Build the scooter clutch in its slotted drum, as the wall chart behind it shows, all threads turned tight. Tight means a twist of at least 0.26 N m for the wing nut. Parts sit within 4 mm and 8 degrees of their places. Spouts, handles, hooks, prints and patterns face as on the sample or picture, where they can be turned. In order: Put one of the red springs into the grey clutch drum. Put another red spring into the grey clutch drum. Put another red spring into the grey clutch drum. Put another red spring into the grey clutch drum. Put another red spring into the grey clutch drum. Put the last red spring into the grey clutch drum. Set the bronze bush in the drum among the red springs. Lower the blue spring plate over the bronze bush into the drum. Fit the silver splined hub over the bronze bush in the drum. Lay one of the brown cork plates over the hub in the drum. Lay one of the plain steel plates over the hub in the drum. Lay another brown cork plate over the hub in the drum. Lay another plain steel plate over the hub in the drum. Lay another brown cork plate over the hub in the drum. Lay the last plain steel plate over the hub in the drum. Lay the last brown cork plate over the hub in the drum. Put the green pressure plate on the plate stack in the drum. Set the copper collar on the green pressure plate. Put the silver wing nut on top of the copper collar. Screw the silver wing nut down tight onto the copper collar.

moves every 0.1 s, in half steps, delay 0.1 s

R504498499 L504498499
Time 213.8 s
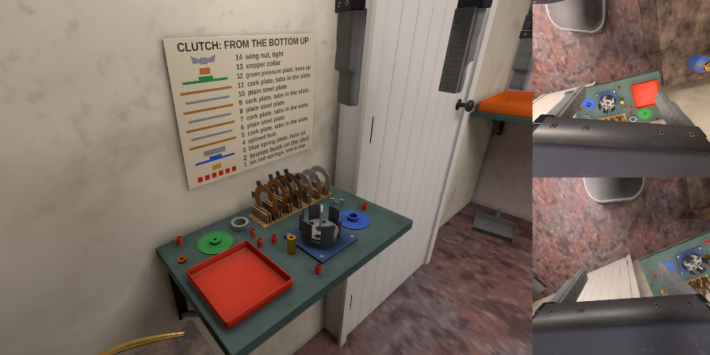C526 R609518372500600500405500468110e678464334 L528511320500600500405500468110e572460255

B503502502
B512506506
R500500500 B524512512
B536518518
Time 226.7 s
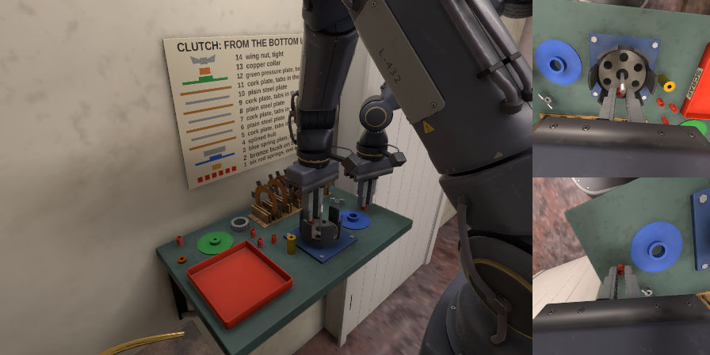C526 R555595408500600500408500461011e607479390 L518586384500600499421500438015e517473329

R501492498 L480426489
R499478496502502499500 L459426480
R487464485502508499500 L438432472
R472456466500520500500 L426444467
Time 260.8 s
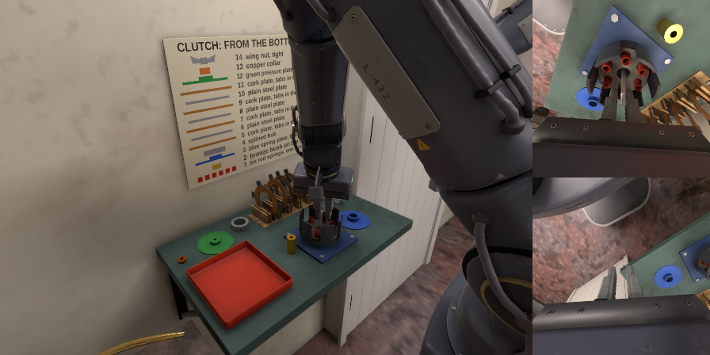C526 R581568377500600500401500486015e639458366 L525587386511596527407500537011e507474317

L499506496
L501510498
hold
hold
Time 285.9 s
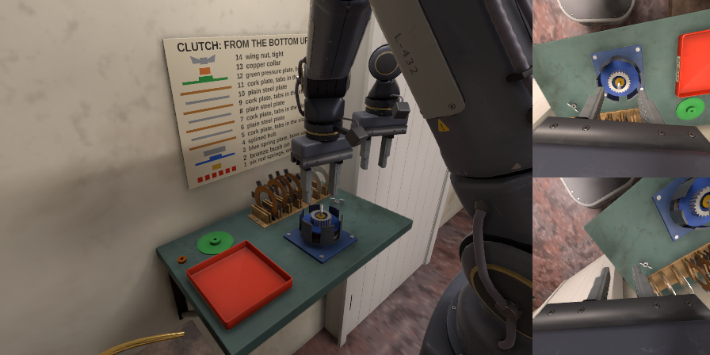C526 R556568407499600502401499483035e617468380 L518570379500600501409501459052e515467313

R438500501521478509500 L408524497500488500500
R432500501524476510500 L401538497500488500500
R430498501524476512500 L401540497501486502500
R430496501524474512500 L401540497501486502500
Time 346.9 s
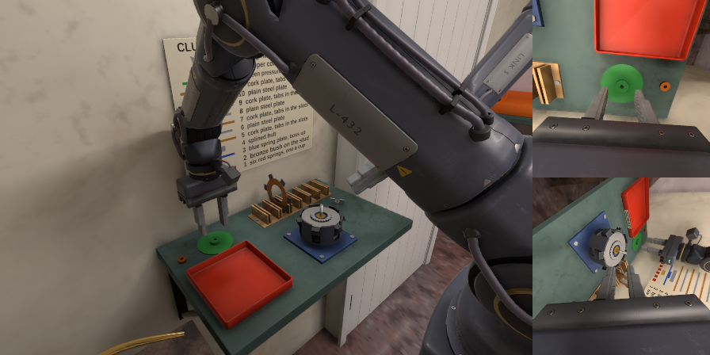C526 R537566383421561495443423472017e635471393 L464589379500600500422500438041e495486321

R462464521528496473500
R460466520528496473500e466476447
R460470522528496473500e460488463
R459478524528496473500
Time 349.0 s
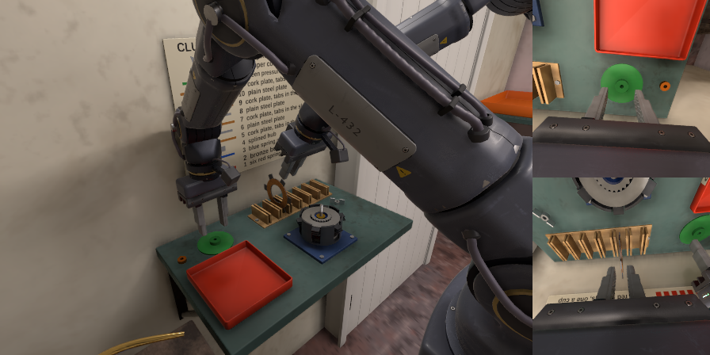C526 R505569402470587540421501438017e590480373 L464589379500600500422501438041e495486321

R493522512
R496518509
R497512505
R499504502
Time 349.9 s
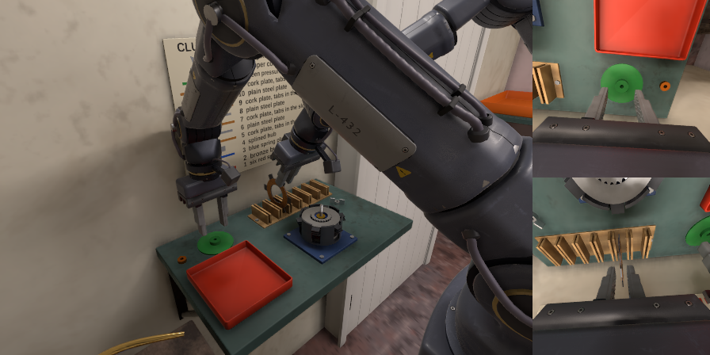C526 R503575405469587539421500438017e588483375 L464589379500600500422501438041e495486321

hold
hold
hold
R502494499
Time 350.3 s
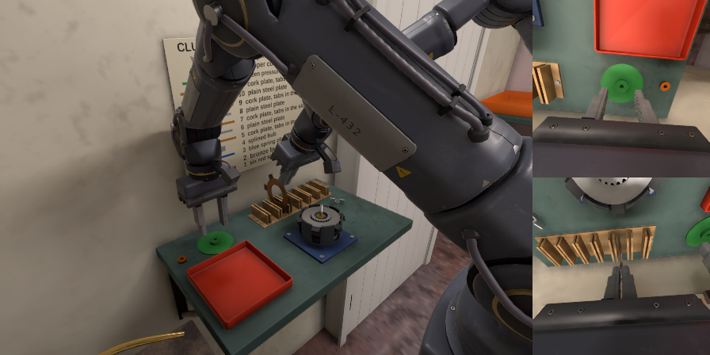C526 R503575405469587539421500438002e588483375 L464589379500600500422501438041e495486321

R501482498
R504468499
R508450498495500505500
R513438494491500511500e541468507
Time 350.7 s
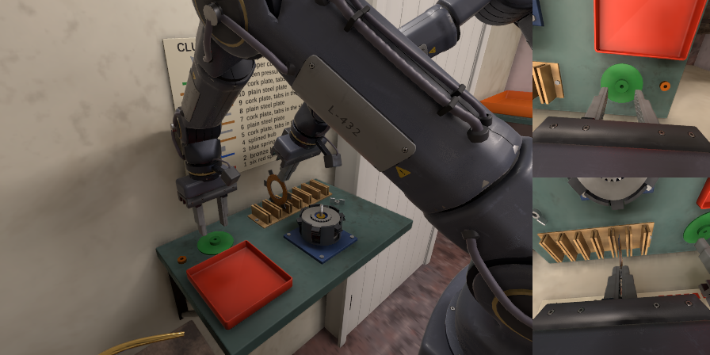C526 R503571404469587539421499438002e589482375 L464589379500600500422501438041e495486321

R521446488485500519500
R529460484480502524500
R532472482477502527500
R532474481475502530500
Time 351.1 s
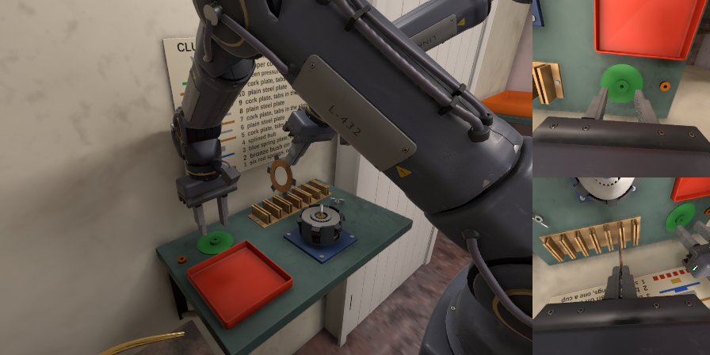C526 R508560402456585529422480440002e601474377 L464589379500600500422501438041e495486321

R533476478475500530500
R533476478475500528500
R533478478475500528500
R531480479477500527500
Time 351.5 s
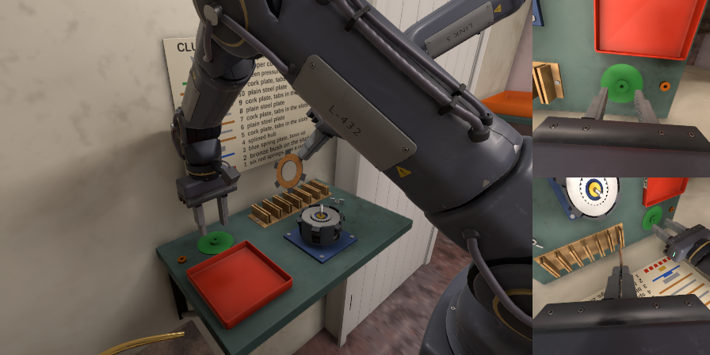C526 R514555397438577514429453447002e616469383 L464589379500600500422501438041e495486321

R531482479477502527500
R529484479475502528500
R529490479475500530500
R529498479477500529500
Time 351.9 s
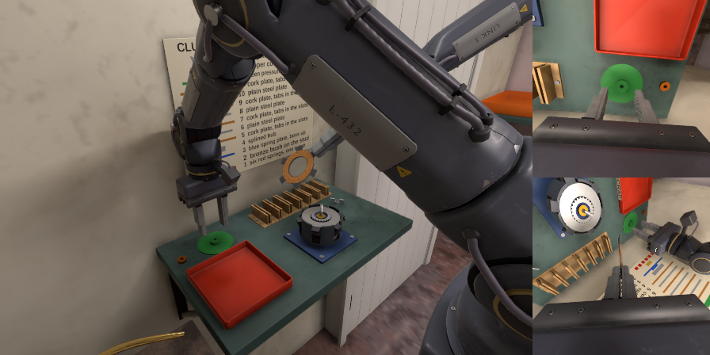C526 R520552393423564502441431458002e629469389 L464589379500600500422501438041e495486321

R529506477477500527500e532526541
R528514475475500528500e520530542
R528522473475500530500e512540549
R524528476475502530500
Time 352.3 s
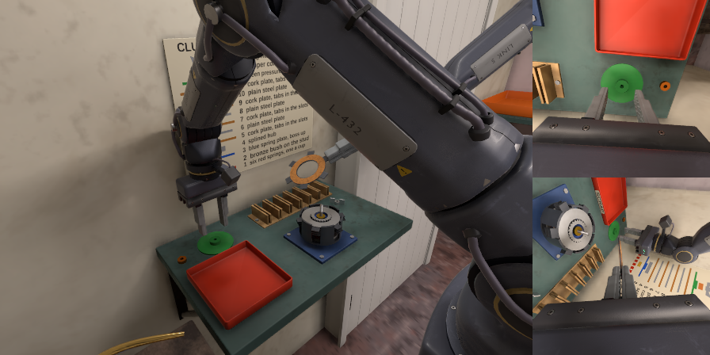C526 R527555387410543491460412474002e637477400 L464589379500600500422501438041e495486321

R524538476475502528500
R523544477477500527500
R523554477479500527500
R519558480480500524500e484612569
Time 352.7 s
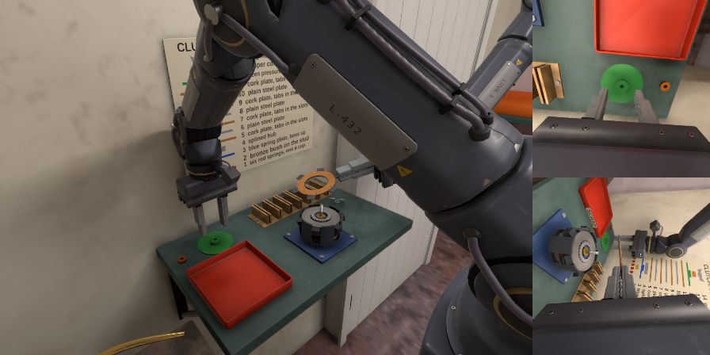C526 R532565383403522486479403491002e634493414 L464589379500600500422500438041e495486321

R515558485486500516500e486604554
R510554491491500511500e488584537
R505536495e491552519
R501520498
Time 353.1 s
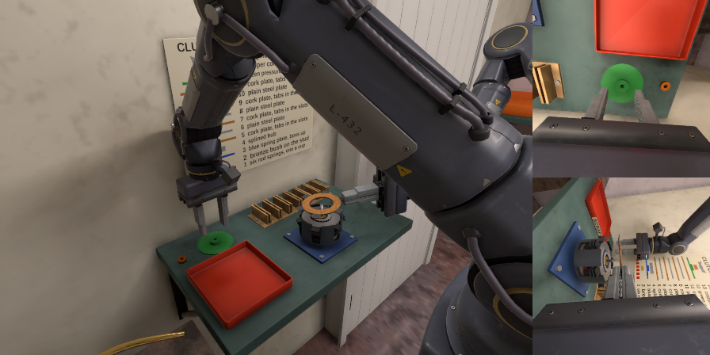C526 R534575381402512485488401498002e632508421 L464589379500600500422500438041e495486321

R502506499
R502502499
hold
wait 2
R502502499501502502500
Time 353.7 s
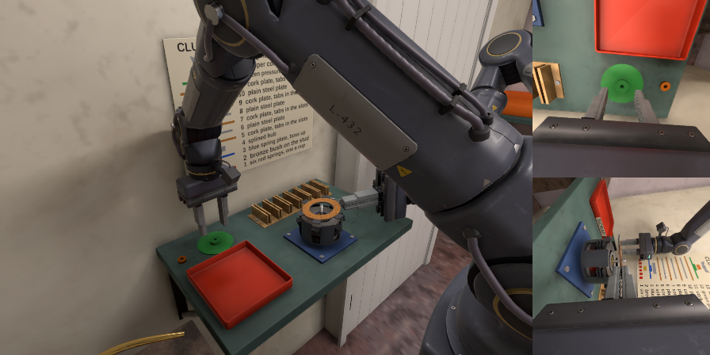C526 R534577381402512485488401498002e632512422 L464589379500600500422500438041e495486321

R500506500
R501508498
R501506498
R501506498
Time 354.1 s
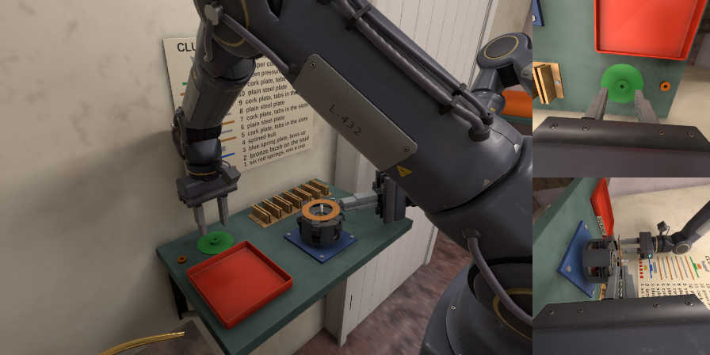C526 R533578381402512486489401498002e631513423 L464589379500600500422500438041e495486321

R502506499
hold
R502500499
hold
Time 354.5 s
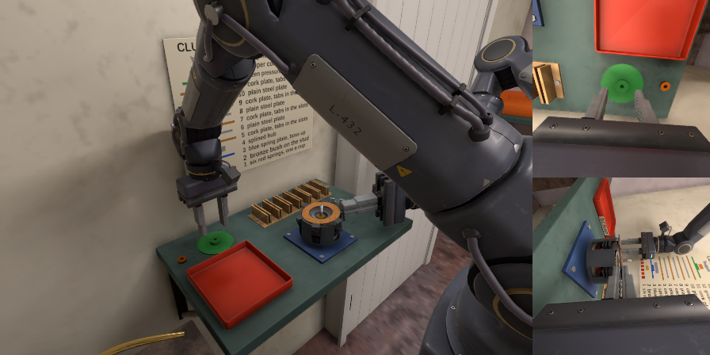C526 R533580381402512486489401498002e630514423 L464589379500600500422500438041e495486321

hold
hold
R501498498500500500510
R502498499500500500506
R502498499
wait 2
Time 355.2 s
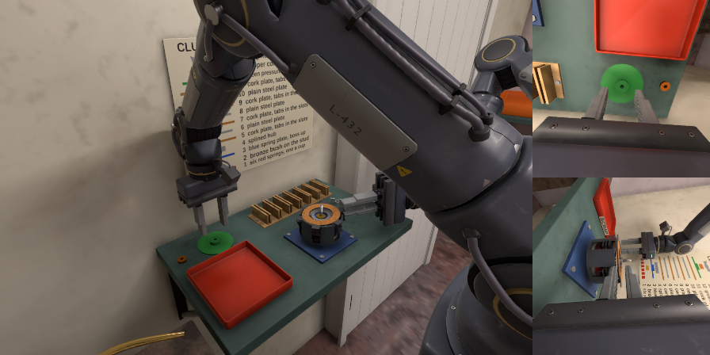C526 R533580381402512486488401498012e630514423 L464589379500600500422500438041e495486321

hold
hold
R504500499
R508500500
R515500500
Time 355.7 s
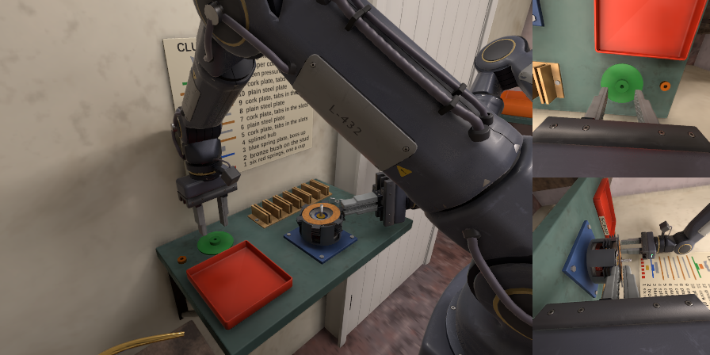C526 R534580381402512486488401498006e631515423 L464589379500600500422500438041e495486321

R517498501
R513498501
hold
hold
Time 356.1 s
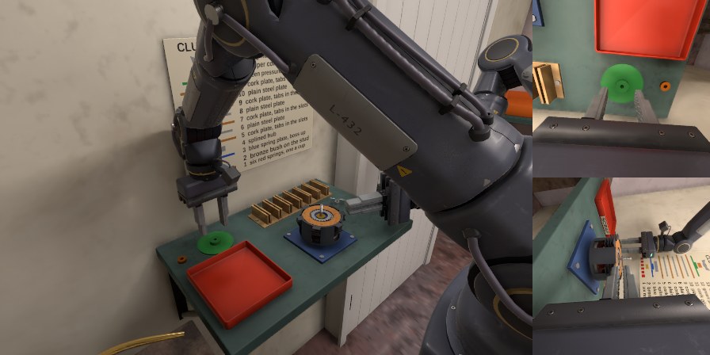C526 R536580381402512486488401498006e633514423 L464589379500600500422500438041e495486321

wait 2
L501510498
L501522498
L501528498
L502526499
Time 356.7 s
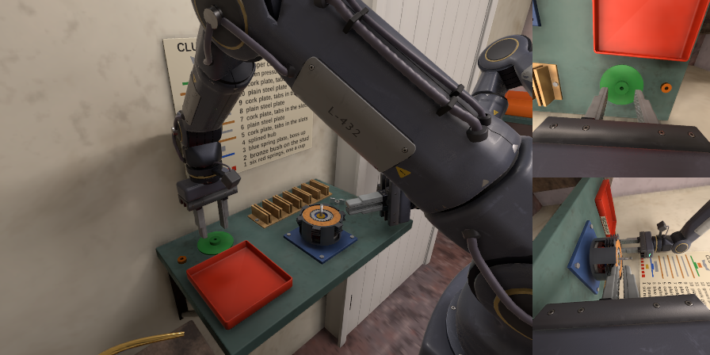C526 R536580381402512486488401498006e633514423 L464592379500600500422500438041e494488322

L502522499
L502516499
L502510499
hold
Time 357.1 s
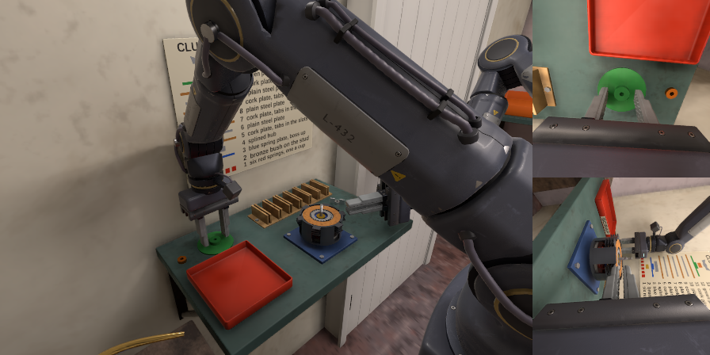C526 R536580381402512486488401498006e633514423 L464596379500600500421500438041e493490324

hold
L501496498501500502460
hold
L502498499
